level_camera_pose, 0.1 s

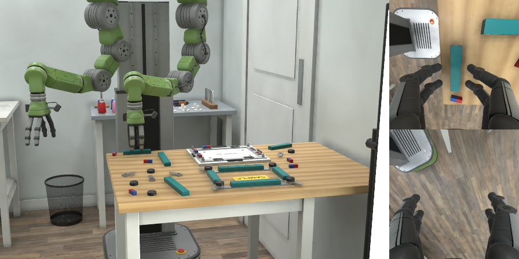R -604 436 1920, 0 100 0, -16 1 -99, 126, tips 18 -74 147, 18 74 147, -18 74 147, -18 -74 147. L -236 475 1961, 1 100 0, 22 0 -98, 48, tips 19 32 146, 18 -32 147, -18 -32 146, -18 32 146. Base. Camera 509, 0 20 98, 100 0 0
R349609730500600500484501401126t500500500i500500500m500500500r500500500 L441619740501600500522500402048t500500500i500500500m500500500r500500500 B500500500

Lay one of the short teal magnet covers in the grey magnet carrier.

L441620740500600500522500402048
